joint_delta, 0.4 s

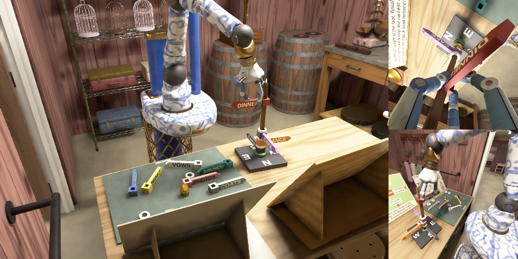R joints -5 9 16 107 12 55 -162, 451 193 275, 8 25 -96, -100 6 -7, 24, tips 0 -14 149, 14 10 147, -25 15 147. Torso joints 589. Base. Camera 1335 -411 731, -82 32 -48, 38 92 -4

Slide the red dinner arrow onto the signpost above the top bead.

R500560505578501363478485t500513494i495490496m505493497 B500500500
